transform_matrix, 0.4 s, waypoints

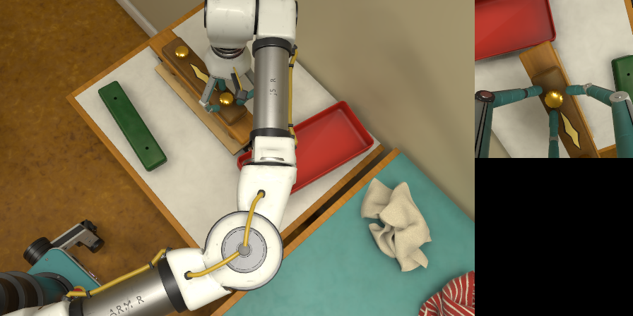R 653 -134 137, 0 0 -100, -45 89 0, 43, tips 0 -28 199, 24 14 199, -24 14 199. Camera 314 -411 1018, 27 18 -94, 64 -76 3
matrix: -0.891 -0.454 -0.001 0.653 -0.454 0.891 0.003 -0.134 0.000 0.003 -1.000 0.137; gripper: 0.043; thumb: 0.000 -0.028 0.199; index: 0.024 0.014 0.199; middle: -0.024 0.014 0.199

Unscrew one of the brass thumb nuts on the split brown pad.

matrix: -0.922 0.387 0.001 0.653 0.387 0.922 0.004 -0.134 0.001 0.004 -1.000 0.136; gripper: 0.023; thumb: 0.000 -0.019 0.199; index: 0.015 0.008 0.199; middle: -0.018 0.010 0.199
